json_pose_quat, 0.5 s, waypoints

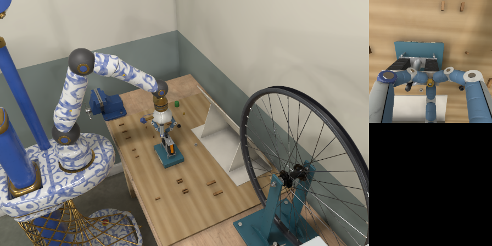R 461 -62 130, -1 0 -100, 47 88 0, 13, tips 0 -14 132, 13 6 132, -12 8 132. Base. Camera 127 -1099 1140, 29 69 -66, 90 -42 -4
{"arm": {"position": [0.461, -0.062, 0.130], "rotation": [0.003, -0.243, -0.970, 0.002], "gripper": 0.013, "thumb": [0.000, -0.014, 0.132], "index": [0.013, 0.006, 0.132], "middle": [-0.012, 0.008, 0.132]}, "base": [0.000, 0.000, 0.000]}

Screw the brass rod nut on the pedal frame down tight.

{"arm": {"position": [0.461, -0.063, 0.129], "rotation": [0.002, -0.232, -0.973, 0.002], "gripper": 0.004, "thumb": [0.000, -0.010, 0.132], "index": [0.008, 0.005, 0.132], "middle": [-0.008, 0.005, 0.132]}}
